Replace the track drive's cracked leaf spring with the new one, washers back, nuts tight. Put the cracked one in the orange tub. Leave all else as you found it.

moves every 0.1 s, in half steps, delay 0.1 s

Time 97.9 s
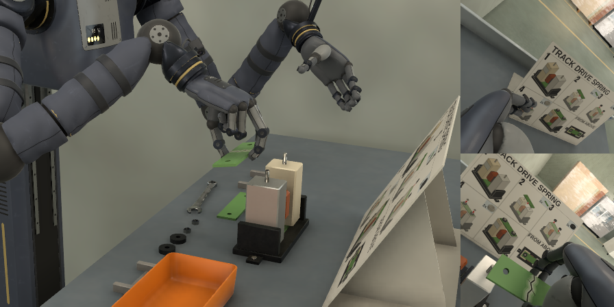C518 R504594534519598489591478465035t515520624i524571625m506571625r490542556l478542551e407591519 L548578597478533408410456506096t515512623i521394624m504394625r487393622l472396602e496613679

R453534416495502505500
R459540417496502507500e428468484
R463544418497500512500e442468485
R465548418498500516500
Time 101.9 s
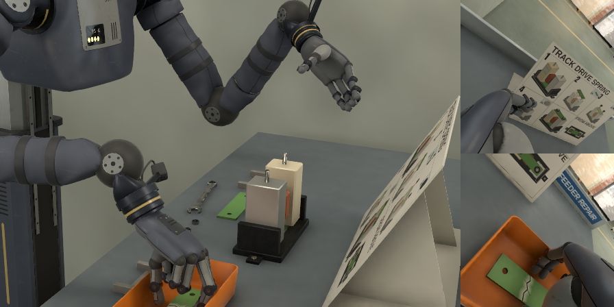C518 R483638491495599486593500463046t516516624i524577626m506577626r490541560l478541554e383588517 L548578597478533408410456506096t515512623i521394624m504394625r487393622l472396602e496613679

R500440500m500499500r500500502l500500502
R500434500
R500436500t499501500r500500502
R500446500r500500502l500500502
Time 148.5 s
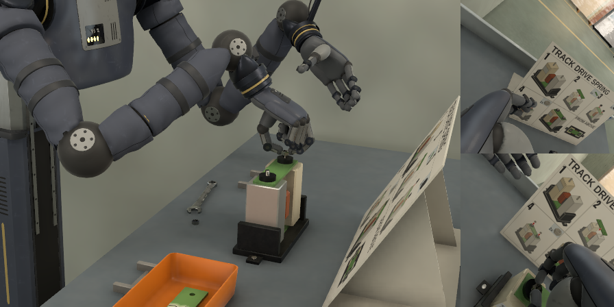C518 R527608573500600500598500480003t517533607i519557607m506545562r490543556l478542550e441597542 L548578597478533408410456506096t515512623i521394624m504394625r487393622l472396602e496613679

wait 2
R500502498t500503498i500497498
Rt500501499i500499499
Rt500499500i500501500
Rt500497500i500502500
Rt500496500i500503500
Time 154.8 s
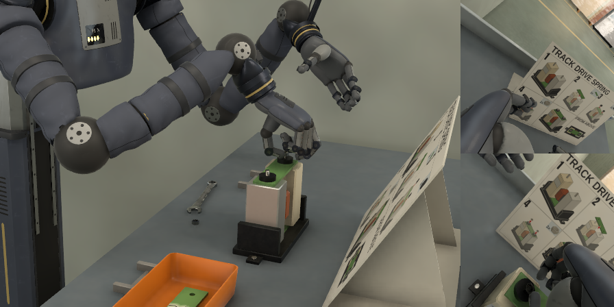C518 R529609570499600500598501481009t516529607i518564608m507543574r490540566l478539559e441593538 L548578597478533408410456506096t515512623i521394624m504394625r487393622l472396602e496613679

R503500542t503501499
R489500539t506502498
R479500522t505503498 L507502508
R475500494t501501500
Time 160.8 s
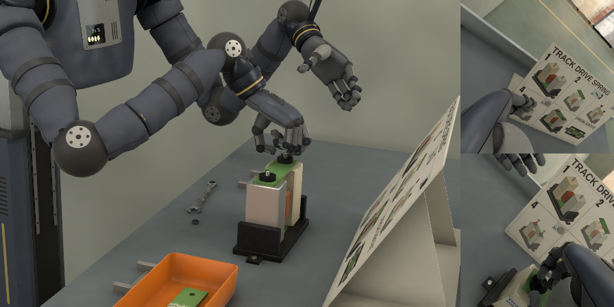C518 R525609574501600500598500481009t518531606i518567609m507543574r490540566l478539559e439595539 L548578598478533408410456506096t515512623i521394624m504394625r487393622l472396602e496613679

R513500470
R529498488
R530498511 L500500502
R520500529
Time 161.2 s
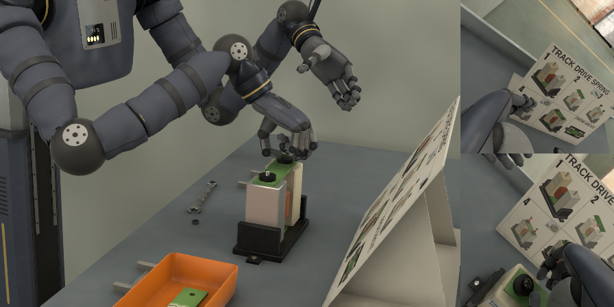C518 R528609568500600500598500481008t518531606i518564608m507543574r490540566l478539559e439594537 L548578597478533408410456506096t515512623i521394624m504394625r487393622l472396602e496613679

R510500537
R503502544
R487502542
R475502538t512499500 L504500509
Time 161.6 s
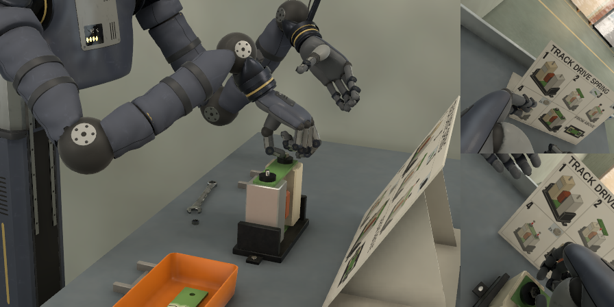C518 R529609572500600500598500480007t508531606i518564608m507543574r490540566l478539559e442594540 L548578596478533408410456506096t515512623i521394624m504394625r487393622l472396602e496613679

R477500511 L504500511
R480500477t502500500
R487500458t499500500 L498500491
R496502454t498500500
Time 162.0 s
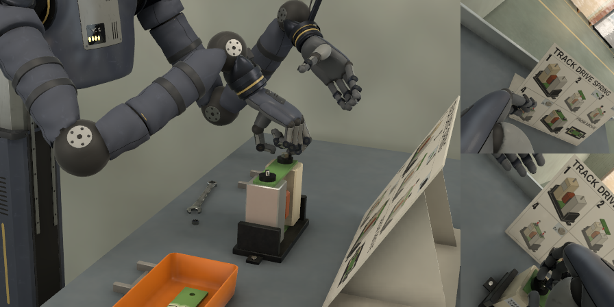C518 R525609575501600501598500482009t520530606i518565608m507543574r490540566l478539559e440596539 L549578599478533408410456506096t515512623i521394624m504394625r487393622l472396602e496613679

R510502455 L497500493
R526500483
R528498510
R522500531 L503500505
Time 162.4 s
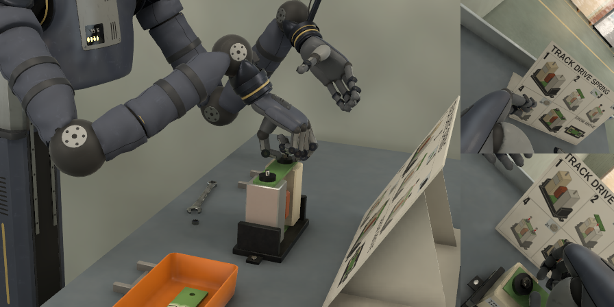C518 R528609568500600500598500481008t518530606i518564608m507543574r490540566l478539559e439594537 L548578597478533408410456506096t515512623i521394624m504394625r487393622l472396602e496613678

R510500539e519498515 L501500504
R503500544
R488500544 L503500505
R475500538t512500500 L504498511
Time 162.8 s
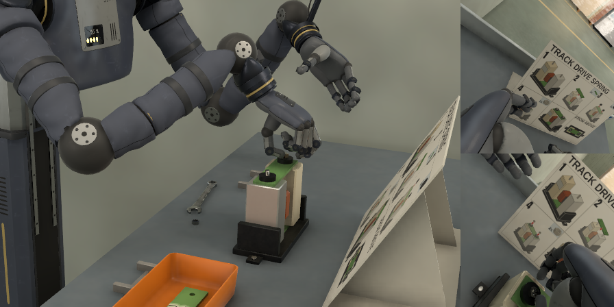C518 R529609572500600500598500480008t509530607i518564608m507543574r490540566l478539559e442594540 L548578596478533408410456506096t515512623i521394624m504394625r487393622l472396602e496613678

R476500507
R479502475t501501500
R487502456t498500500 L496500491
R496500454
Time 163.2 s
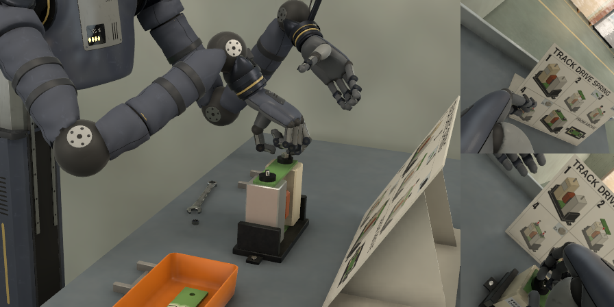C518 R525609575501600501598500482008t519530606i519565608m507543574r490540566l478539559e440595539 L549578598478533408410456506096t515512623i521394624m504394625r487393622l472396602e496613679

R510502453 L499500496
R525500481 L497500493
R529498508
R522498531
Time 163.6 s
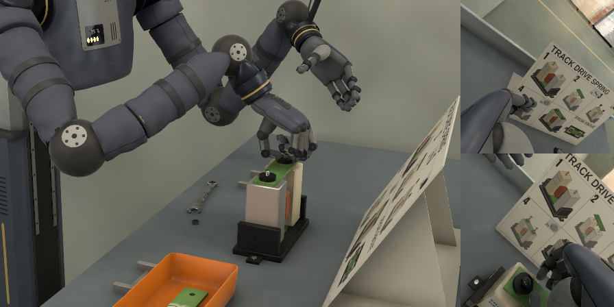C518 R528609568500600500598500481008t518530606i518564608m507543574r490540566l478539559e439594537 L548578597478533408410456506096t515512623i521394624m504394625r487393622l472396602e496613678

R512500539 L503500507
R503500544
R489500543
R476500536t510501500
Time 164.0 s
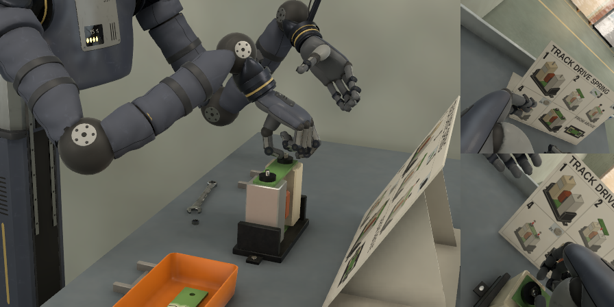C518 R529609573500600501598500480009t511529607i518564608m507543574r490540566l478539559e442594540 L548578596478533408410456506096t515512623i521394624m504394625r487393622l472396602e497613678

R477500503t506501499
R479502473t501500500
R487500456t499500500
R495502456
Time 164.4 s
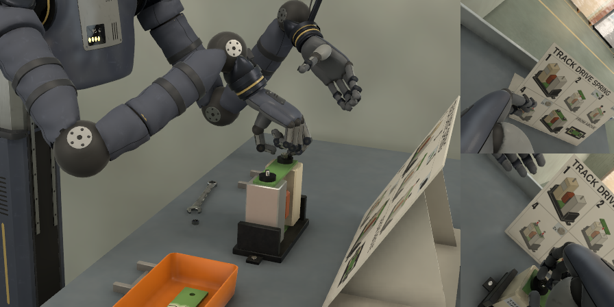C518 R525609574501600501598499482009t519530606i518567609m507543574r490540566l478539559e440596539 L549578598478533408410456506096t515512623i521394624m504394625r487393622l472396602e496613679

R511502468 L497500497
R527500488
R528498510 L500500500
R520500529 L503500503
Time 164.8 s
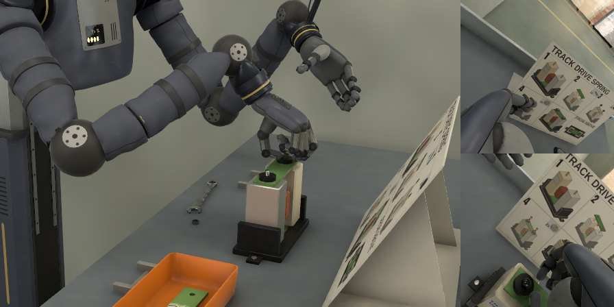C518 R528609568500600500598500481008t518530606i518564608m507543574r490540566l478539559e439594537 L548578597478533408410456506096t515512623i521394624m504394625r487393622l472396602e496613679

R510500537e519496516
R503500544
R489500543
R475500538 L504500509
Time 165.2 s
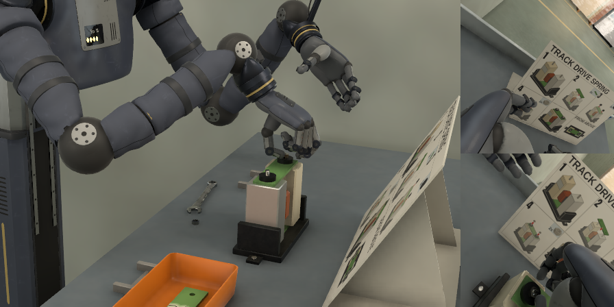C518 R529609572500600500598500480008t509530607i518564608m507543574r490540566l478539559e442594540 L548578596478533408410456506096t515512623i521394624m504394625r487393622l472396602e496613678

R475500509t510501499
R479500475t502500500
R487500456 L495500493
R495502456t498500500
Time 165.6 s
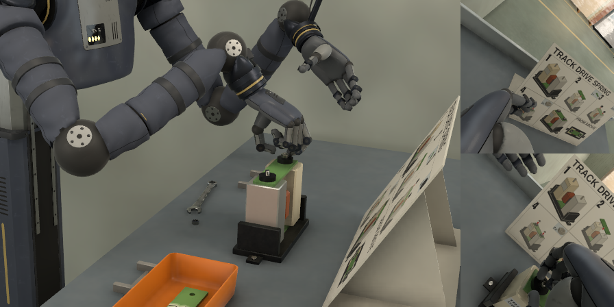C518 R525609574501600501598499482009t520530606i518567609m507543574r490540566l478539559e440595539 L549578598478533408410456506096t515512623i521394624m504394625r487393622l472396602e496613679

R512502466 L497500495
R528500486t499500500i500498499
R528498510
R522500530i499500500 L503500505
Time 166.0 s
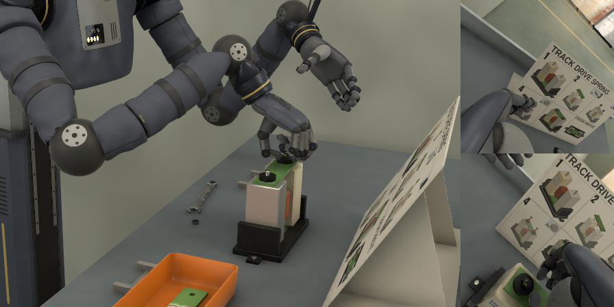C518 R528609568500600500598500481008t518530606i518563607m507543574r490540566l478539559e439594537 L548578597478533408410456506096t515512623i521394624m504394625r487393622l472396602e496613678

R510500537i500501500
R503500544
R487500542
R473500537t512500500
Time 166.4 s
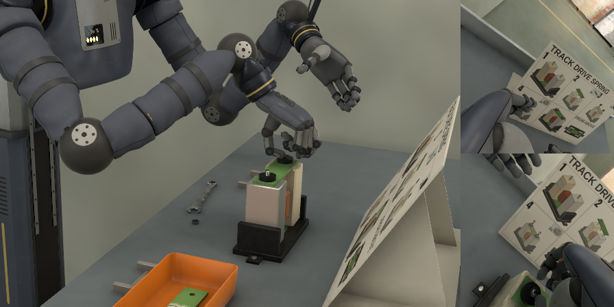C518 R529609572500600500598500480008t508530607i518564607m507543574r490540566l478539559e442594540 L548578596478533408410456506096t515512623i521394624m504394625r487393622l472396602e496613678

R476500507t509501499 L502500509
R480502477t502500500
R488502473t498500500 L497500493
hold
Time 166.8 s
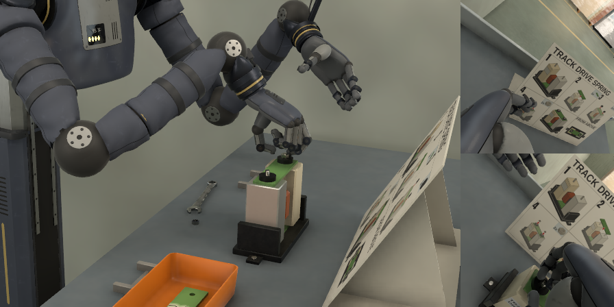C518 R525609575501600501598500482009t520530606i518565607m507543574r490540566l478539559e440596539 L549578598478533408410456506096t515512623i521394624m504394625r487393622l472396602e496613679

R495502485i499497500 L499498496
hold
Ri500495500
L498500500
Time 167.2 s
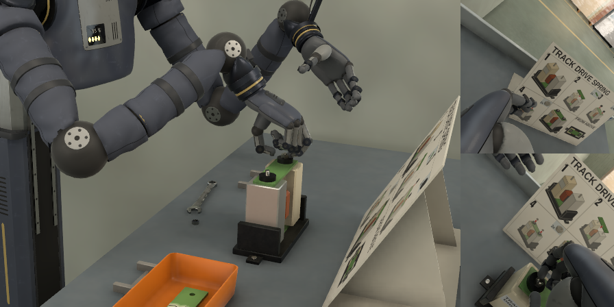C518 R525609573500600500598500481010t518530607i517567609m507543574r490540566l478539559e439596539 L549578597478533408410456506096t515512623i521394624m504394625r487393622l472396602e496613679

R496502491i501494499 L499500504
R495502474i501493498
R507502471
R525502481i501495498
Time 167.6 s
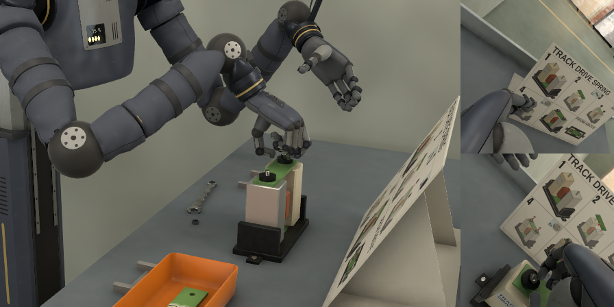C518 R525609570500600500598500481007t518530607i518562608m507543574r490540566l478539559e438595537 L549578598478533408410456506096t515512623i521394624m504394625r487393622l472396602e496613679

R532500503i500501500
R525500526i500503501e524492513
R512500538
R505498542
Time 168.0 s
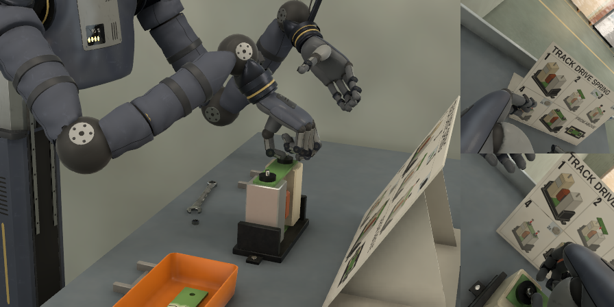C518 R530609570500600500598500480008t513530607i518562608m507543574r490540566l478539559e441594539 L548578597478533408410456506096t515512623i521394624m504394625r487393622l472396602e496613679

R492500543t507500500
R477500540t509500500
R475500521t511501499 L504500511
R479500483t503500499
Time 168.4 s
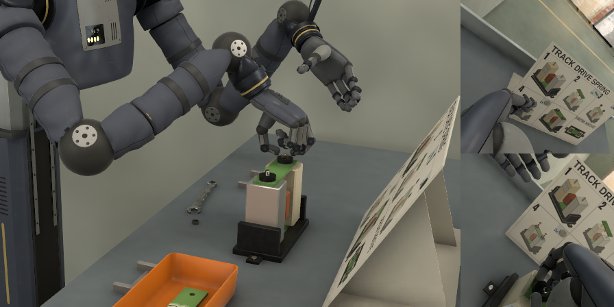C518 R527609577500600500598500481008t517530607i518563608m507543574r490540566l478539559e442595541 L549578598478533408410456506096t515512623i521394624m504394625r487393622l472396602e496613679

R484502460t500500499 L497500493
R492500455t499500500
R507502452i499499499 L499500496
R523502472 L495498493
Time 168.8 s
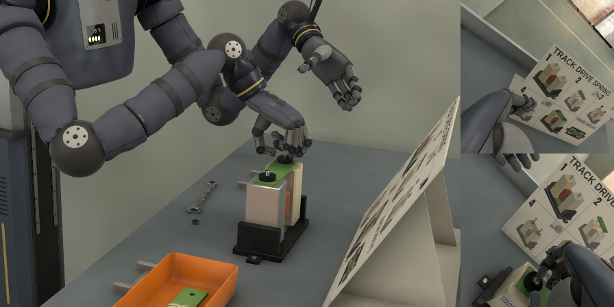C518 R525609570500600500598500481008t518530606i518565609m507543574r490540566l478539559e438595537 L549578598478533408410456506096t515512623i521394624m504394625r487393622l472396602e496613679

R529500498i499499499
R523498526i499500500 L502500502
R514500540 L505500507
R507500544 L501500504
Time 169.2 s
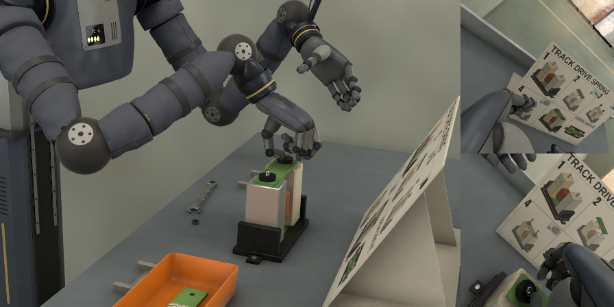C518 R529609570500600500598500480008t513530606i518563608m507543574r490540566l478539559e441594539 L548578597478533408410456506096t515512623i521394624m504394625r487393622l472396602e496613678

R492502543
R476502542t511499500 L503502507
R471500528t513499501 L503500513
R479498491
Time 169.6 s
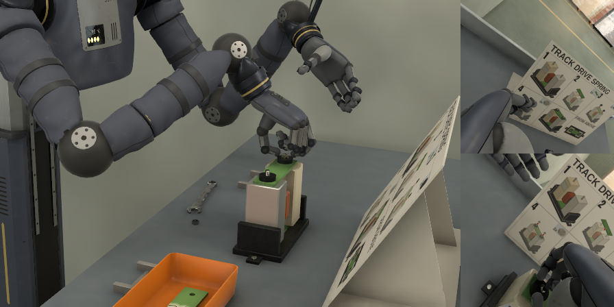C518 R527609576500600501598500481008t517530606i518563608m507543574r490540566l478539559e441595541 L549578597478533408410456506096t515512623i521394624m504394625r487393622l472396602e496613678

R486500462t499500500 L498498498
R492502453 L498500489
R507502450i500499500e490488479 L498500491
R522502448 L496500489
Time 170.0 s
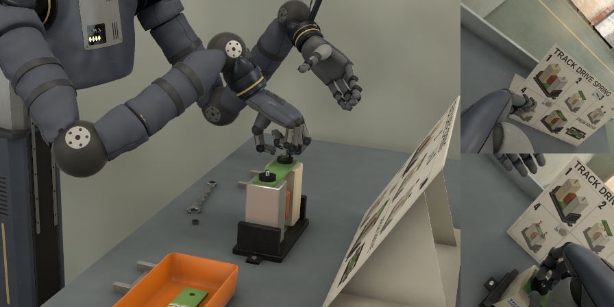C518 R525609575500600501599500484008t518530606i519563607m507543574r490540566l478539559e439596539 L549578599479532408410456505096t515512623i521394624m504394625r487393622l472396602e496613679

R523502460
R517502508502502498500 L497500487
R514498540 L501500506
R509498551 L503500515
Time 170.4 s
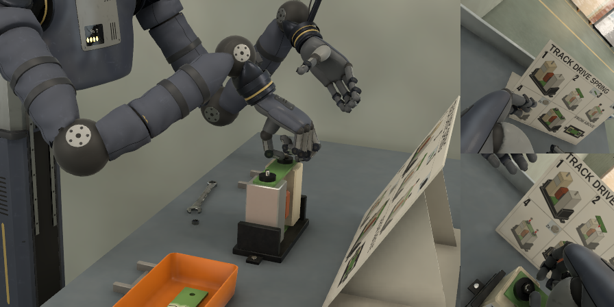C518 R529609569500600500598500480008t516530606i518563608m507543574r490540566l478539559e440594538 L548578595478533408410456506096t515512623i521394624m504394625r487393622l472396602e496613678

R498500534 L502500511
R485500511t509500500
R485500503500498500500t511500500 L503500507
Rt510500499
